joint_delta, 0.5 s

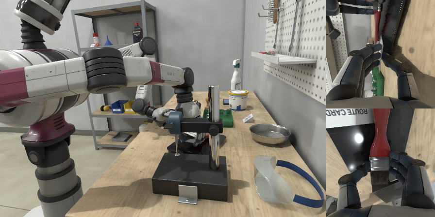R joints 102 -13 71 58 -82 -82 90, 564 114 52, 13 -13 -98, 93 -33 17, 45, tips 0 -33 145, 23 30 147, 0 30 147, -23 27 146. L joints 123 45 2 136 -44 71 -32, 501 258 49, 91 -31 -29, -29 6 -96, 0, tips 0 8 144, 23 -5 146, 0 -6 146, -23 -7 146. Torso joints 223. Camera 663 -597 387, -26 93 -27, 97 25 -7

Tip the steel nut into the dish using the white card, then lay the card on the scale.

R520504506528512491511485t500526492i500483496m500482495r500486497 L497493511490509493505500t500479489i500511494m500517491r500512495
